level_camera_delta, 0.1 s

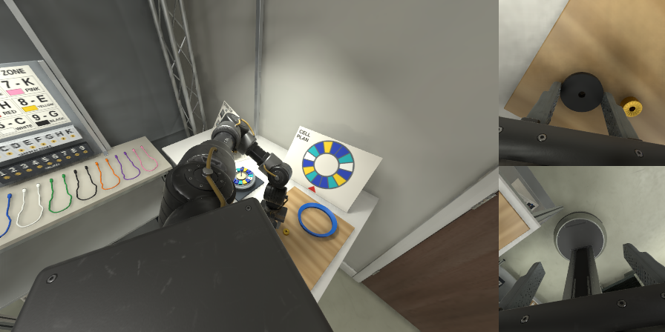R 268 387 -67, 0 100 0, 39 0 -92, 110. L 98 692 398, 0 100 0, 91 0 -41, 57. Base. Head 67 41. Camera 719, 0 66 75, 100 0 0

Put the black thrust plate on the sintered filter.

R500500500 L496469509500500500493 B500500500
